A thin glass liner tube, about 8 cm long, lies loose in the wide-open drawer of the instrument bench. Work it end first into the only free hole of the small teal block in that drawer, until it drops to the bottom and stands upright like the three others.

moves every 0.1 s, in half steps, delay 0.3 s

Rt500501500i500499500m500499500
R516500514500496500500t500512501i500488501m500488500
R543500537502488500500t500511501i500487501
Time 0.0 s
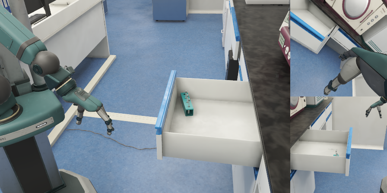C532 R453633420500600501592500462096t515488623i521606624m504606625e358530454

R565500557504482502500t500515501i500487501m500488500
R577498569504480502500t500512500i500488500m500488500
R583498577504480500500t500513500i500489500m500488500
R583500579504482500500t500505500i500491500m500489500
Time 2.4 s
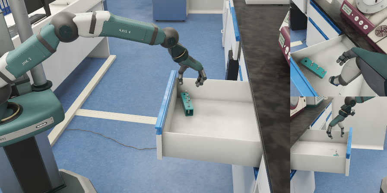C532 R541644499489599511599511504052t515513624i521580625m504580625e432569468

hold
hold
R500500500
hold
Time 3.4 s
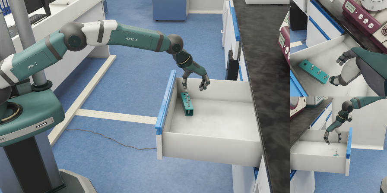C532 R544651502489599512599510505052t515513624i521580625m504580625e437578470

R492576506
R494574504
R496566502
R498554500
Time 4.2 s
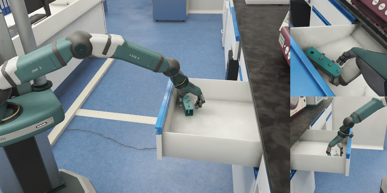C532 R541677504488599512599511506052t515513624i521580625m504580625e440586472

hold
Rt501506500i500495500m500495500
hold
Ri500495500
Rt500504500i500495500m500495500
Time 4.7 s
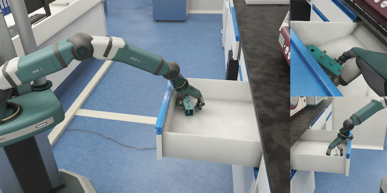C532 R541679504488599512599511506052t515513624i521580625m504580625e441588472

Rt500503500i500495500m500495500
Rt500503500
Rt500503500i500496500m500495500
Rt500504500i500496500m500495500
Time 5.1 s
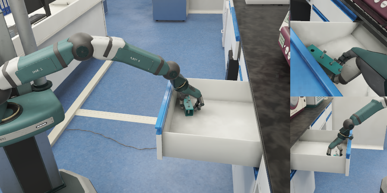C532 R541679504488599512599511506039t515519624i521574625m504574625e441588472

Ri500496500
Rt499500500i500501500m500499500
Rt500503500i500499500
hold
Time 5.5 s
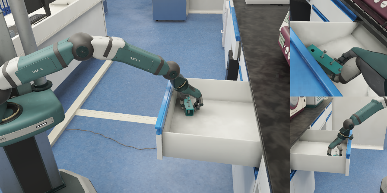C532 R541679504488599512599511506033t515521624i521569625m504569625e441588472

Rt500505499i500497499m500498499
hold
hold
Ri500498500
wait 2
R500498496498498500500
R502500492
R506500488
R508500484498500500500
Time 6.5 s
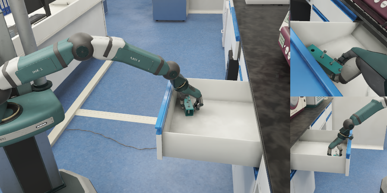C532 R541679504488599512599511506032t515522624i521569625m504569625e441588472

R512500478496498500500
R512500474
R512500472496498500500
R512498474496498500500
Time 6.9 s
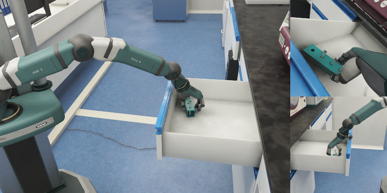C532 R542679501488599510599511507032t515522624i521569625m504569625e441589471

R514500474496498500500
R514500472
R514500472496498500500
R512498472
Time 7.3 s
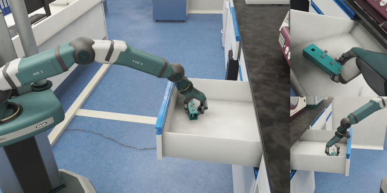C532 R545679496488599507599512508032t515522624i521569625m504569625e443591469

R512500474496498498500
R512500474
R514500472496498500500
R514500472496498500500
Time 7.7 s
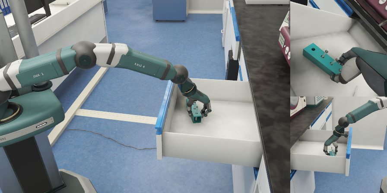C532 R548679490488599505599512509032t515522624i521569625m504569625e444593467

R514500474
R512500474496498500500
R512500472
R514500472496498498500
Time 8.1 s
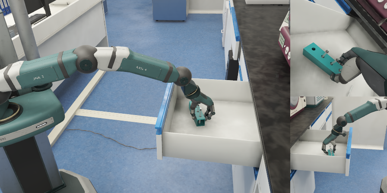C532 R550679485488599502599511510032t515522624i521569625m504569625e445596465

R514500474
R512500474496498500500
R510500476
R510500478
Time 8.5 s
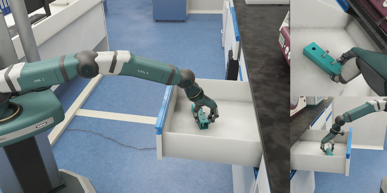C532 R553679479489599499599511511032t515522624i521569625m504569625e446600463

R508500484498500498500
R506500488
hold
hold
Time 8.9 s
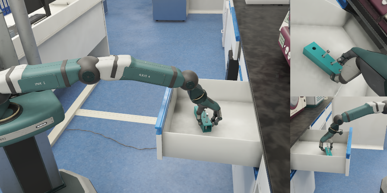C532 R555679475489599498599512511032t515522624i521569625m504569625e447605461

hold
Rt501503500
Rt500501500i500499500m500499500
Rt500499500i500501500m500501500
Rt500497500i500504500m500504500
Rt500495500i500506500m500506500
Rt500494500i500508500m500508500
Rt500497500
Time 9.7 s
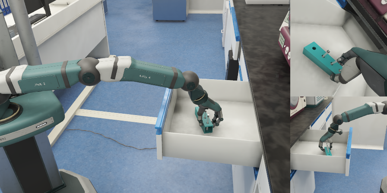C532 R556679474489599497599511512034t515521624i521569625m504569625e447606460

Rm500503500
hold
R498498500500498490500
R496496500502498480500
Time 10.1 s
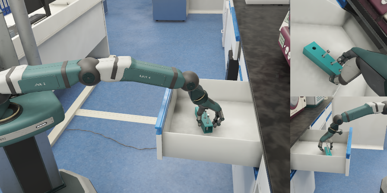C532 R556679474489599497599511512047t515516624i521577625m504577625e447606460

R492494502502498474500
R492498502502498474500
hold
R498498500500500494500
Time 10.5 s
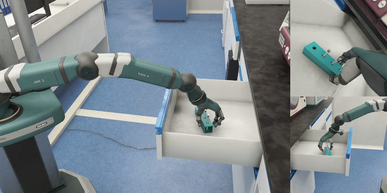C532 R556679474496600497599504512047t515516624i521578625m504578625e446598460

hold
Rt500506500i500495500m500495500
hold
Ri500495500m500495500
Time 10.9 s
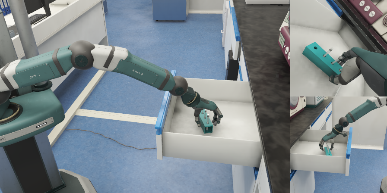C532 R555679474508600498599492513047t515516624i521578625m504578625e444590460

Rt500504500i500495500m500495500
Rt500504500i500495500m500495500
Rt500504500i500495500m500495500
Rt500499500i500497500m500499500
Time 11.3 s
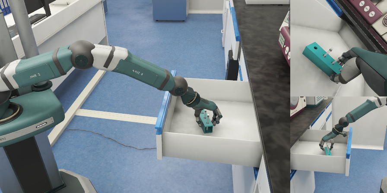C532 R555679474508600498599492513038t515521624i521573625m504573625e444590460

Rt500503499
R502500498t500504499
R504500496t500506499i500498499m500498499
R510500494500502500500
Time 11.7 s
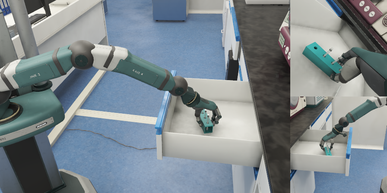C532 R555678474508600498599492513033t515521625i521569626m504570626e444590460

R512500492
R518500490502504500500t501504500
R522498488
R524500484502504500500
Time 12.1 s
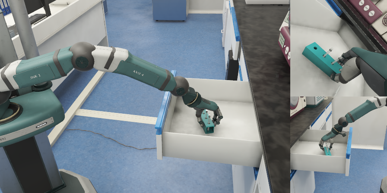C532 R557679473508600498599492513032t515523624i521569625m504570625e444592460

R526500484
R524500486500504500500
R520500488
R514500490500502498500
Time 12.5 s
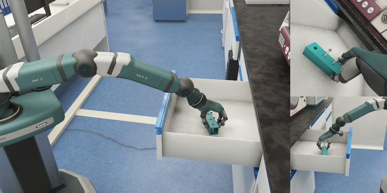C532 R561679471508600499599493510032t516522625i521569625m504569625e446597459

R510500492500502498500
R508500496t500502500i500499500m500499500
R504500498t499500500i500499500m500500501
Rt500498500i500502500m500502500
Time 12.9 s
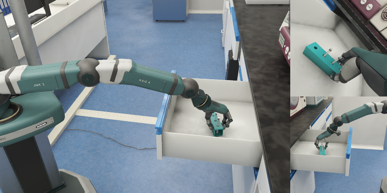C532 R565679468508600499599492508032t516522625i521569625m504569625e447605457

Rt500496500i500504500m500505500
Rt500492500i500509500m500509500
hold
Rt500496500
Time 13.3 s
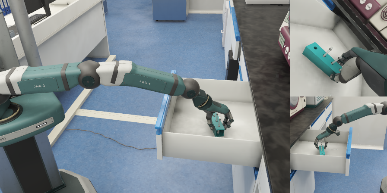C532 R566679468508600499599492508035t515521625i521570625m504571626e447608457

hold
hold
hold
R500500500502500492500
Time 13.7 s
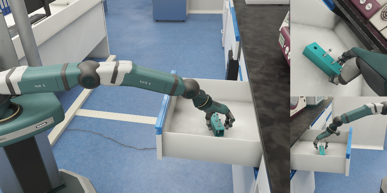C532 R566679468508600499599492508049t515514625i521579625m504579626e447608457

R498504500502500478500
R494504500501500468500
R490504500501500464500
R492504500502500472500
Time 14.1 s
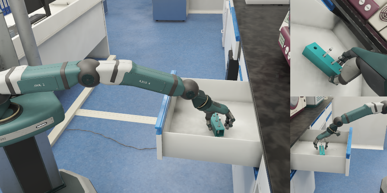C532 R566679468512599499599488508050t515514625i521579625m504579626e447606457

R496502500502500486500
hold
hold
Rt500507500i500495500m500494500
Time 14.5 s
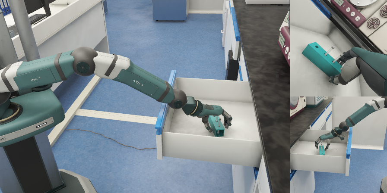C532 R565679468533594501594467508050t515514625i521579625m504579626e445595457

hold
Rt500507499i500495500m500494499
Rt500506500i500495500m500494500
Rt500505500i500495500m500494500
Rt500499500i500495500m500499500
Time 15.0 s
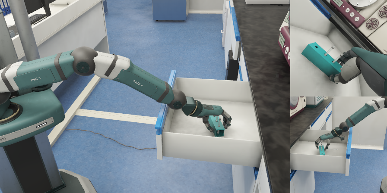C532 R566679468533594501594467507040t515520625i521575625m504574626e445595457

Rt500502499i500499500m500499499
Rt500505499i500499500m500499499
Rt500506499m500498499
R504500498i500498499
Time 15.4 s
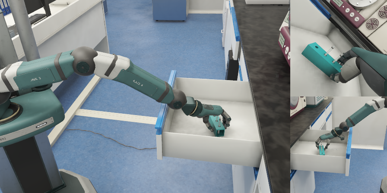C532 R566679468533594501594467507035t515521625i521571626m504571626e445595457

R508500496
R512500494502502500500
R516500492
R522500490502502500500
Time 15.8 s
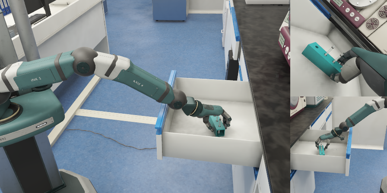C532 R566679468533594501594467507034t515522625i521571625m504571625e445595457

R526500488502502500500
R528500488502504500500
R526500488
R524500490502502498500
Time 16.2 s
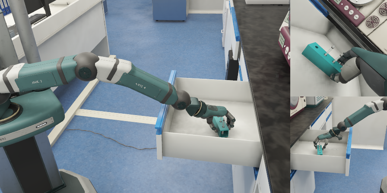C532 R570679466533594501594467505034t515522624i521571625m504571625e446599456

R520500492
R514500494
R510500494500502500500
hold
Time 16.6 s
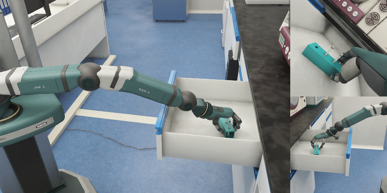C532 R575680464533594502594467503034t515522624i521571625m504571625e448609455

hold
R500500500500500498500
hold
hold
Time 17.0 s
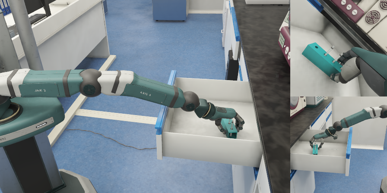C532 R577680463533594502594467502034t515522624i521571625m504571625e448614455

Rt500503500
Rt500501500i500499500m500499500
Rt500499500i500501500m500501500
Rt500497500i500504500m500504500
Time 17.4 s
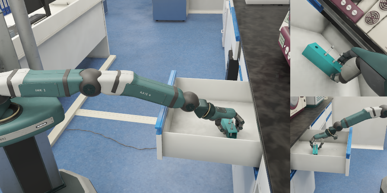C532 R577680463533594502594467502034t515522624i521571625m504571625e448614455

Rt500495500i500506500m500506500
Rt500491500i500508500m500508500
Rt500494500
hold
